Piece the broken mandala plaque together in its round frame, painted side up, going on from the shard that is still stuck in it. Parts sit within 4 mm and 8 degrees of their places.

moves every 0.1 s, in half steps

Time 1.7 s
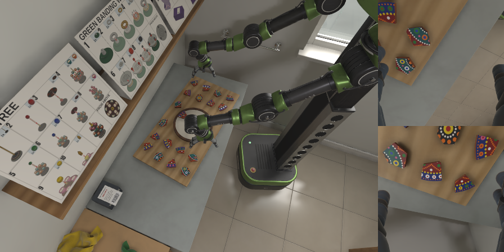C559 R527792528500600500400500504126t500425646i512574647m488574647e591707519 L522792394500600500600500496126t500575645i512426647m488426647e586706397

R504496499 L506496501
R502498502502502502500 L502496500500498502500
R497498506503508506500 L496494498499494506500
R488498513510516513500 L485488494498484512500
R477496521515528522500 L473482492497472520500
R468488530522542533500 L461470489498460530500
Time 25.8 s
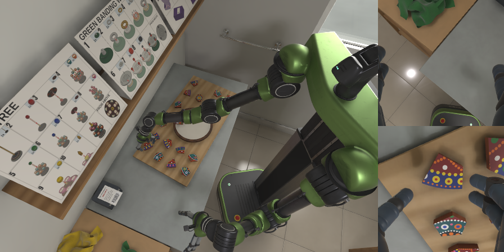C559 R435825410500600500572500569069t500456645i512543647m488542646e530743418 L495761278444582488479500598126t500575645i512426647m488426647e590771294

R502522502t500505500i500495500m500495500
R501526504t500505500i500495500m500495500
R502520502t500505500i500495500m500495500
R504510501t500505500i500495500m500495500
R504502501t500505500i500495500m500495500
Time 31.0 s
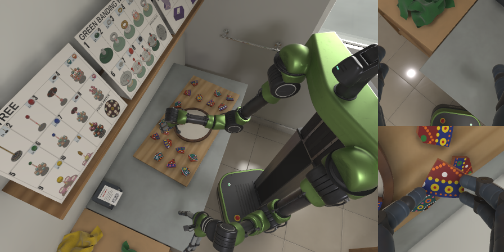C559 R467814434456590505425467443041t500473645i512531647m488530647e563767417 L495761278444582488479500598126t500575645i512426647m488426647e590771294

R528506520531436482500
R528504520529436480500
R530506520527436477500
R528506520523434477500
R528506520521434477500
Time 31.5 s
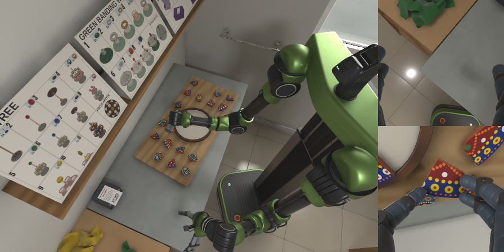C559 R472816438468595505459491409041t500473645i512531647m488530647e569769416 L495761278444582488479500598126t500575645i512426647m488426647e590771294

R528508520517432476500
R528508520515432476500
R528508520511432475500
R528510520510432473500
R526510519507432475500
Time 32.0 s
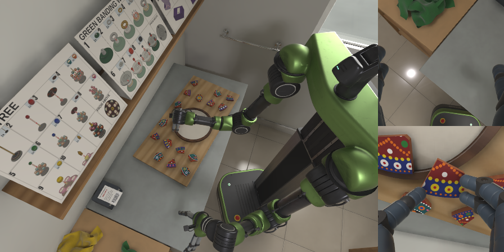C559 R478818442483599503504504400041t500473645i512531647m488530647e574771417 L495761278444582488479500598126t500575645i512426647m488426647e590771294

R526512519505434476500
R524512517501440480500
R520510515498450484500
R515506510498466488500
R509504507499478492500
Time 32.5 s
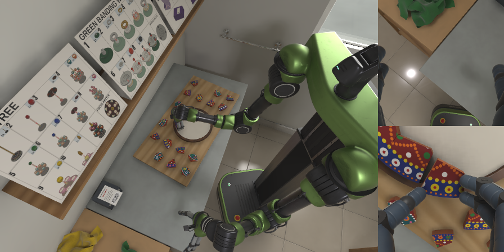C559 R483821446499600500547501412041t500473645i512531647m488530647e577772418 L495761278444582488479500598126t500575645i512426647m488426647e590771294

R506502503
hold
hold
hold
R504504501498500500500
R504510502
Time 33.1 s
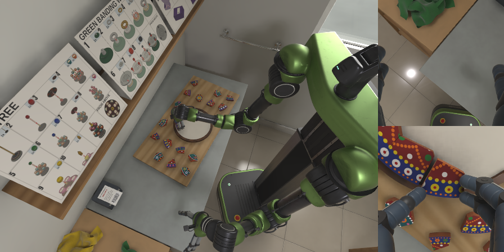C559 R483822446500600500550500413041t500473645i512531647m488530647e577772418 L495761278444582488479500598126t500575645i512426647m488426647e590771294

R504514502
R502516502
R502514500
R500510502
R498506502
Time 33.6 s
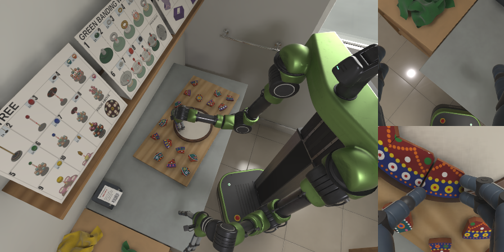C559 R483825447500600499550499413041t500473645i512531647m488530647e577772418 L495761278444582488479500598126t500575645i512426647m488426647e590771294

R498504504
R498502502
hold
hold
R502498500
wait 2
Rt500507498i500493498m500493498
R502494500t500500499i500498499m500498499
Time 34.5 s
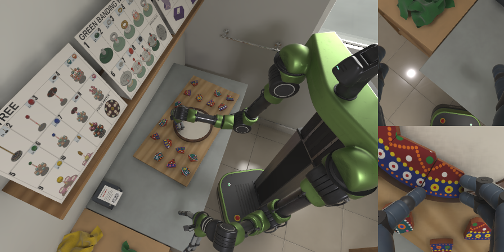C559 R482826447500600499550499413041t500472645i512531647m488530647e577772418 L495761278444582488479500598126t500575645i512426647m488426647e590771294

R502488500t500493500i500503500m500504500
R500480498t500491500i500506500m500506500
R495480495t500491500m500507500
R483482492t500495500m500504500
R464486483
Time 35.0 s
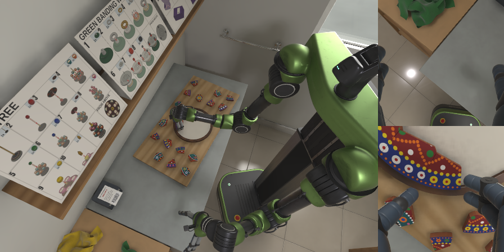C559 R481822446500600499550499413056t500463645i512536647m488536647e575771418 L495761278444582488479500598126t500575645i512426647m488426647e590771294

R443492474
R418496461500502498500
R399498455500504500500
R388500447500506500500
R388504447500506500500
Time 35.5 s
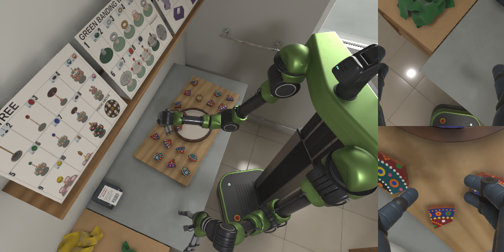C559 R463822438501600499548499412056t500463645i512536647m488536647e558765417 L495761278444582488479500598126t500575645i512426647m488426647e590771294

R401506453500506500500
R420508461500506502500
R445508473
R466506481
R483504492
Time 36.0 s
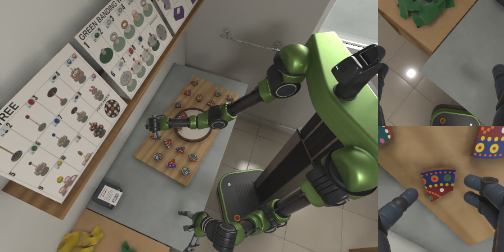C559 R446824430501600499545499410056t500463645i512536647m488536647e539752414 L495761278444582488479500598126t500575645i512426647m488426647e590771294

hold
hold
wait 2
R504510502t500505500i500495500m500495500
R506522503500502500500
R506526503i500495500m500495500
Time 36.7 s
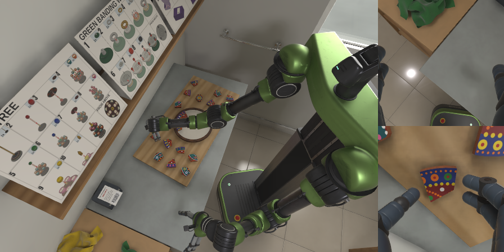C559 R446826430500600499544499410050t500466645i512533647m488533647e538751414 L495761278444582488479500598126t500575645i512426647m488426647e590771294

R504522502t500505500i500495500m500495500
Rt500505500i500495500m500495500
R502504500i500495500m500495500
Rt500504500i500495500m500495500
R502498500t500504500i500495500m500495500
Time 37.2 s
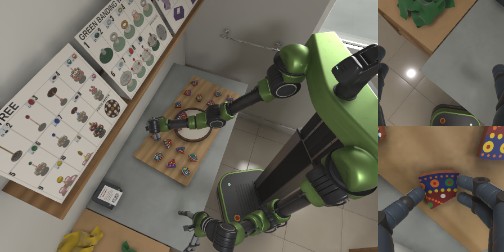C559 R446830430500600499544499410037t500472645i512526647m488526647e537750414 L495761278444582488479500598126t500575645i512426647m488426647e590771294

Rt500504500i500495500m500495500
Rt500504500i500495500m500495500
Rt500504500i500494500m500495500
Rt500504500i500499499m500495500
Rt500501500m500495500
Rt500502499i500497499m500498499
Rt500505499i500494499m500496499
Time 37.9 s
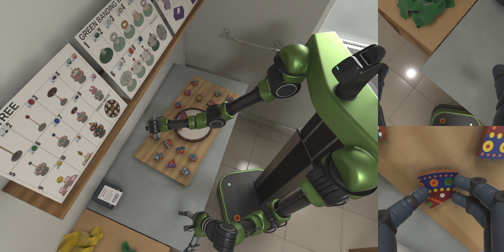C559 R446829430500600499544499410028t500477646i512523647m488520647e537750414 L495761278444582488479500598126t500575645i512426647m488426647e590771294

Rt500508497i500491498m500494497
Rt500509498m500493498
hold
R502492500
R502484500t500509497
R502472500
R504466501
R506462501502504502500
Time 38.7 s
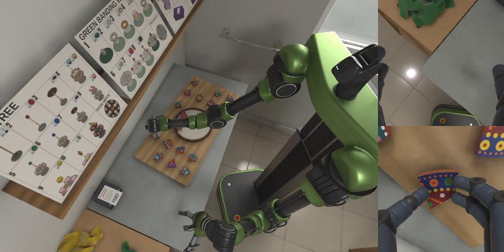C559 R446826430500600499544499410028t500477645i512523647m488520647e538751414 L495761278444582488479500598126t500575645i512426647m488426647e590771294

R508462503501510504500
R513468506501522510500
R517474510500534514500
R526482517500550518500
R529482522497562522500
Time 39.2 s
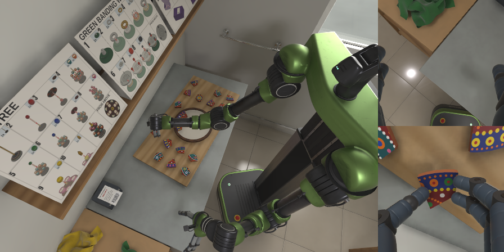C559 R448819432492600500526502404028t500477645i512523647m488520647e543755414 L495761278444582488479500598126t500575645i512426647m488426647e590771294

R535486523495568526500
R535486523492570527500
R535488523490570527500
R535488525488572527500
R535488525487570524500
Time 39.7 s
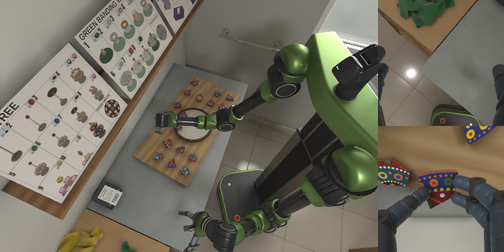C559 R455817437473596503474496404028t500477645i512523647m488520647e552761416 L495761278444582488479500598126t500575645i512426647m488426647e590771294

R533488524485570524500
R533490522481570524500
R533490522479570525500
R535492523477568525500
R535490525475568523500
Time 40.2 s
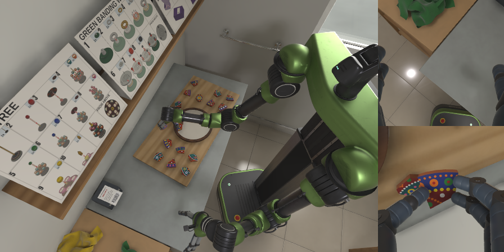C559 R461815442458590508431474432028t500477645i512523647m488520647e559765418 L495761278444582488479500598126t500575645i512426647m488426647e590771294

R535492525473566523500
R533492524471566520500
R535494525469566520500
R535494525469566518500
R535496525467566518500
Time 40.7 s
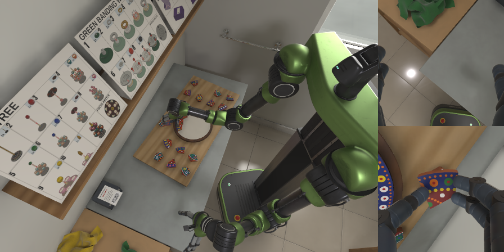C559 R468813448449585512414452481028t500477645i512523647m488520647e566768421 L495761278444582488479500598126t500575645i512426647m488426647e590771294

R533496524465566518500
R533498524464566515500
R533496524464566513500
R533498524464566511500
R533498524464566511500
